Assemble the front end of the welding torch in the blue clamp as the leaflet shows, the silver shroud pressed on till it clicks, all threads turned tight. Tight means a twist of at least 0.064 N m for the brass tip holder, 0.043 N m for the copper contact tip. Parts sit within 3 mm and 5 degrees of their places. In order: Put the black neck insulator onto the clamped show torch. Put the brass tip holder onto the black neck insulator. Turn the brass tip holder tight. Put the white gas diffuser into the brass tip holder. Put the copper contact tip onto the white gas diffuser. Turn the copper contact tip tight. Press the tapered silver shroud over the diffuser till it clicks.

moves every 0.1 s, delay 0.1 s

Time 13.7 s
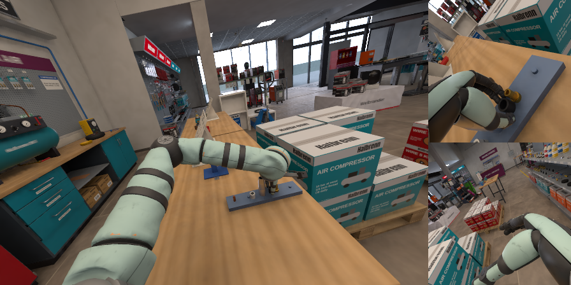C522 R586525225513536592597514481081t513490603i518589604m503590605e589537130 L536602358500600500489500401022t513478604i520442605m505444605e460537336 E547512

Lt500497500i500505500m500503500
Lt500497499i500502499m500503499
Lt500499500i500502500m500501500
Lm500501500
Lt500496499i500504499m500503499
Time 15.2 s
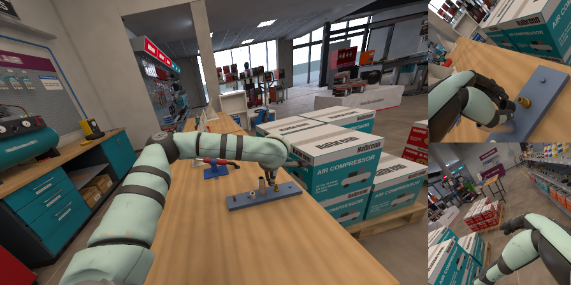C522 R586525225513536592597514481081t513490603i518589604m503590605e589537130 L536591358500600500489500401014t513475604i520447605m505448605e459533335 E547512

Lt500496499
L499498500t500495498
Lt501492498i499504499m500503499
Lt501490498m500504499
L498492500501500499500i499505499
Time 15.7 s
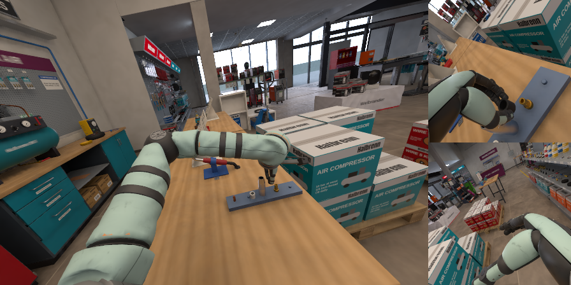C522 R586525225513536592597514481081t513490603i518589604m503590605e589537130 L536590358500600500489500401014t513475604i520447605m506448605e458532335 E547512

L497481500502501498500
L491470503504501496500t501492498
L483462508508501493500t501494498i500504499m500503499
L475459513512502492500t500496499i500503499m500502499
L468463517514502492500t500497499
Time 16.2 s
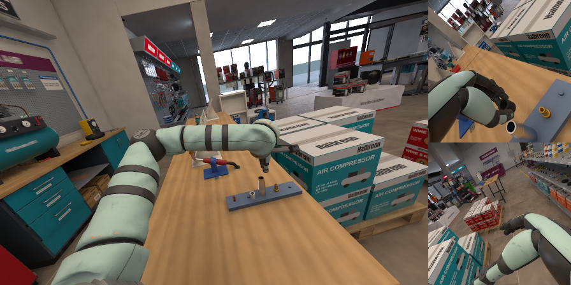C522 R586525224513536592597514481081t513490603i518589604m503590605e589537130 L529574362510599512487513402014t513475604i520447605m506448605e446529334 E547512

L463469520514502493500t500497499i499502499m500501499
L461474523512501496500
L460477524508501499500t500495499
L460479525505501502500t501491498i500504499m499503499
L459481526503500504500t501490497i500505499m499504499
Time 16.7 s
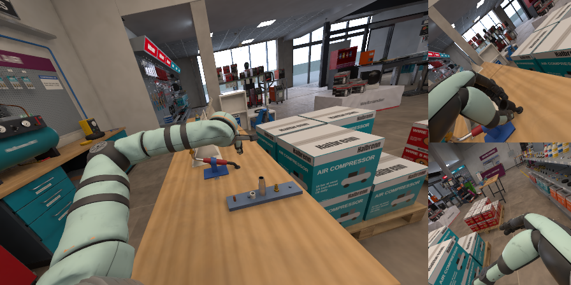C522 R587525225513536592597514481081t513490603i518589604m503590605e589537130 L509560376516594530486532406015t513475604i520447605m506448605e424532328 E547512

L458484527502500504500
L457486527502501504500i499506499m500505499
L457487527502501504500t500492498
L457488527502500504500t500493498m500504498
L457490527502500504500t500494499i499504499m500503499
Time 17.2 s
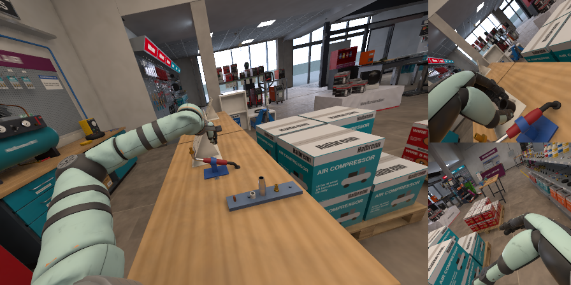C522 R587525225513536592597514481081t513490603i518589604m503590605e589537130 L483553393509594533482534408014t513475604i520448606m505449605e411534321 E547512

L457492528498501504500t500495499i499503499m500502499
L457494529492501505500t500496499
L460497527487501504500t500497499i499502499m500501499
L465500524484502503500
L473505519484502502500
